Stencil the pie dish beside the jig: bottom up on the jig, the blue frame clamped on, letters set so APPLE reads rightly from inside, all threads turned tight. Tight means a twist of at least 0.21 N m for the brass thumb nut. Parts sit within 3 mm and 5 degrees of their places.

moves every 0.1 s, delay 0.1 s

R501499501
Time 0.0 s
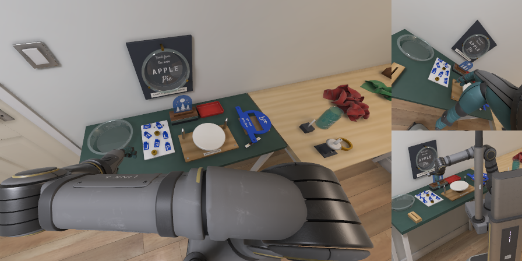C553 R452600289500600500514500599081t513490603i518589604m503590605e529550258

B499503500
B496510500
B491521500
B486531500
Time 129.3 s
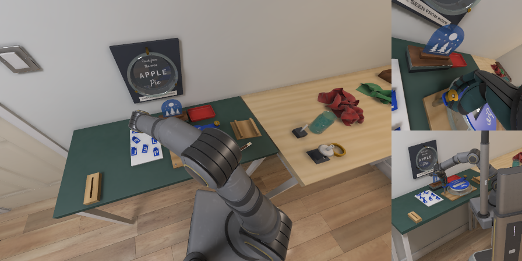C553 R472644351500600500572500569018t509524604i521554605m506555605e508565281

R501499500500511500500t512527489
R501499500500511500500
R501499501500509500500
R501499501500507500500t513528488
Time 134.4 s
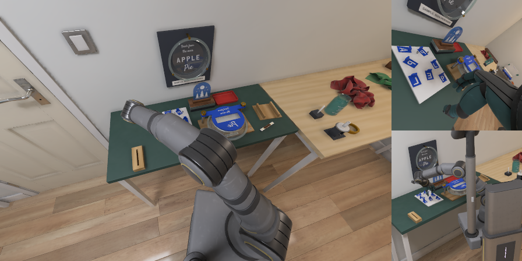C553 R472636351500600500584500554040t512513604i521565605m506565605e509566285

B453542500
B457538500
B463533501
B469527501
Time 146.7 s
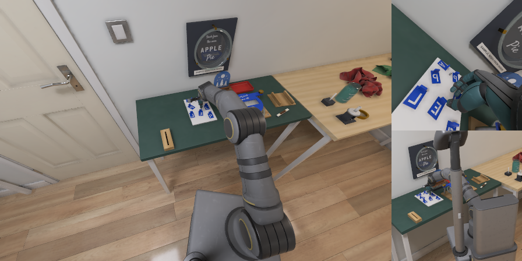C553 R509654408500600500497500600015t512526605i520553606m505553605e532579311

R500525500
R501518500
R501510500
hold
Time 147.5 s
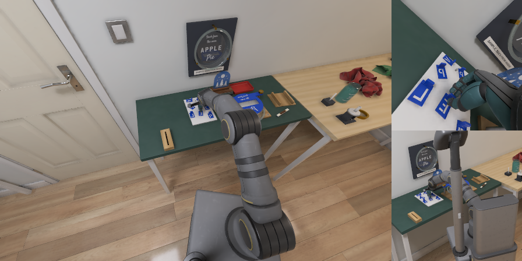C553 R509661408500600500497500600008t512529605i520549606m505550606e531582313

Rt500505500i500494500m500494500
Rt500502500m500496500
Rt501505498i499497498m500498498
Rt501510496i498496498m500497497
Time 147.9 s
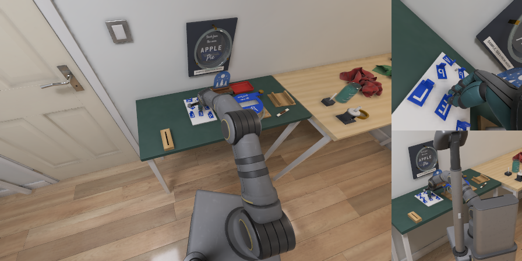C553 R509661408500600500497500600002t512530605i521544606m506545606e531582313

R501499500t502512496i498497498
R501493500t502511496i499498498
R501487500i500499498m499496498
R501482500
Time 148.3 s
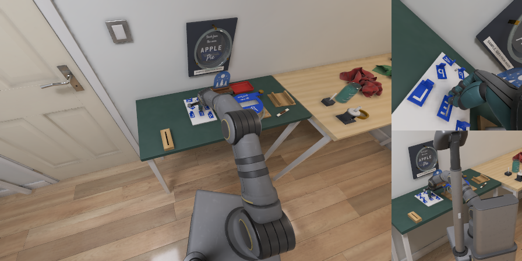C553 R509660408500600500497500600001t512531604i519543606m506546605e531582312

R501482500
R501486500t502509497i499495498
hold
hold
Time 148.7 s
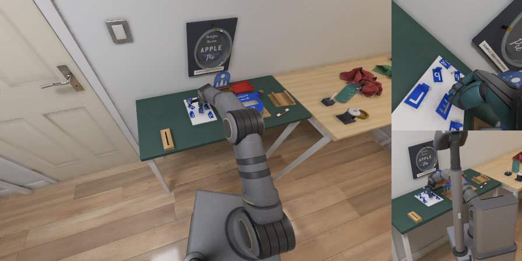C553 R509655408500600500497500600001t513532604i521546605m505546605e532580311

hold
hold
R506492499501499499500
R512483499502498499500
R522471499504496498500
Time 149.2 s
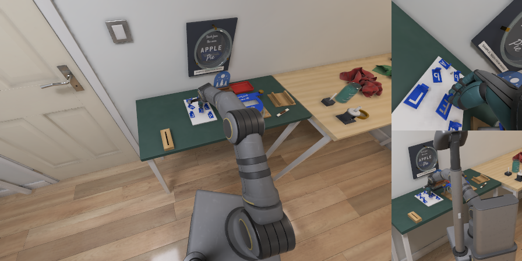C553 R509655408500600500496500600001t513532604i521545606m505546605e532579311

R531461499505495497500
R542456498506494497500
R551454497507493496500
R560460497508493496500
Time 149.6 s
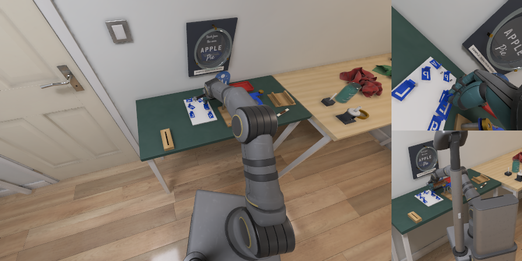C553 R517645408503600505492495600001t513532604i521545606m505546605e537573307

R566468497508492496500
R571480497508493496500
R573490497507493497500
R570500497507493497500t500508497
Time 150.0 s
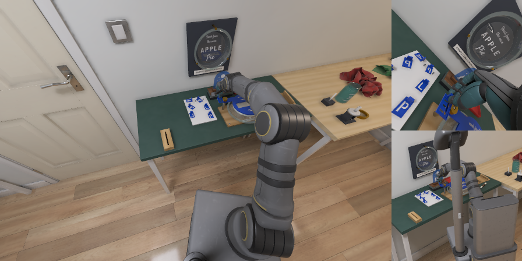C553 R537634407506599514483487598001t513532604i521545606m505546605e549566301

R564505498507494497500
R551510498506495498500
R537512498505496499500
R522510499
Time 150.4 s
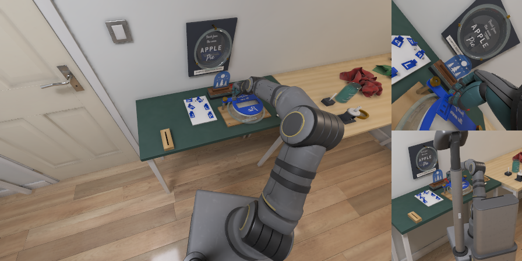C553 R557635406508597522476481595001t512532604i520545605m505546605e563567298

hold
hold
hold
hold
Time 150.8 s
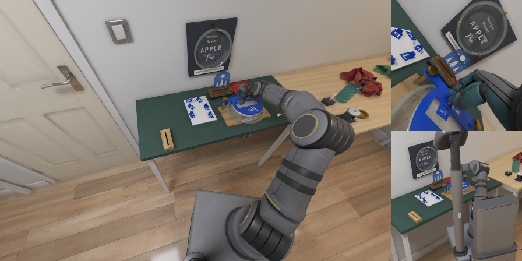C553 R562637406508597524474479594001t512532604i520545605m505546605e568569298

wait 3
R500506500
R500513499
R499516499
R499515499
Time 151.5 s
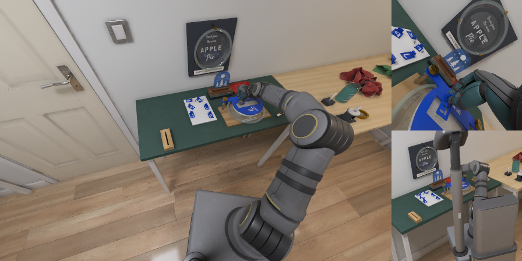C553 R562639406508597524474479594001t512532604i520545605m505546605e569570298

R498510497
R497506495499500500500
R498504496495500502500
R499503499490500505500
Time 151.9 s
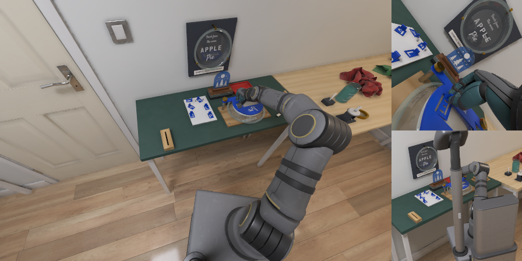C553 R561643405508597524474479594001t512532604i520545605m505546605e569570299

R502505502486499507500
R503506504485499508500
R502505503489499507500t502507498
R501503502t502505498i499496498m500496498
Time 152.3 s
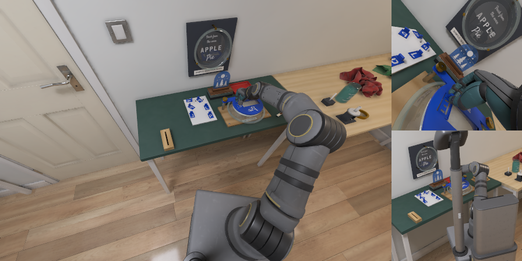C553 R561644405502599513474488596000t512533604i520545605m505547605e570574301

R501500501497500502500t500502499i500501500m500499499
Rt499500500i500503501m500501500
Rt499499500i500503501m500502500
Rt500498500i500503500m500502500
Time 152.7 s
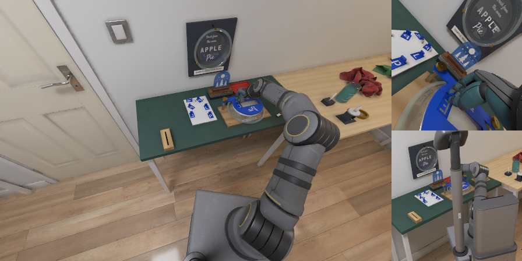C553 R561644406498600507474493596002t512532604i520545605m505547605e570576303

Rt500497500i500503500m500503500
R500499500t500495500i500507500m500506500
Ri500506500m500505500
Rt501497501m500503500
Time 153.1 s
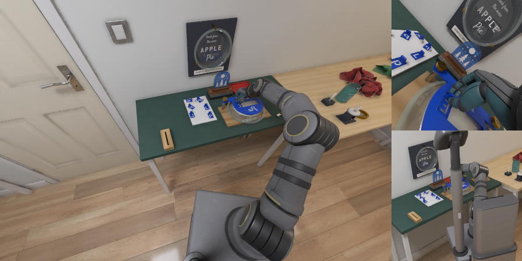C553 R562644406499600507475493596009t512529604i520550606m505551605e570576303

Rt501498501
hold
hold
R500490500
R497480500i500499500m500499500
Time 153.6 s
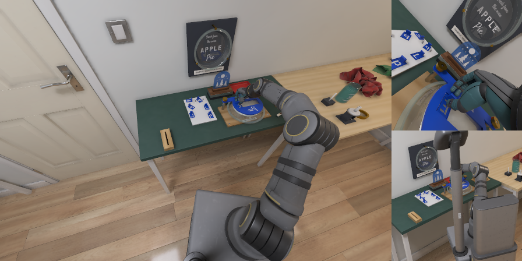C553 R561644406499600507475493596016t513525605i520554606m506554605e570576303

R485471499
R468470499
R449477498499501500500e475485499
R434486498498501499500
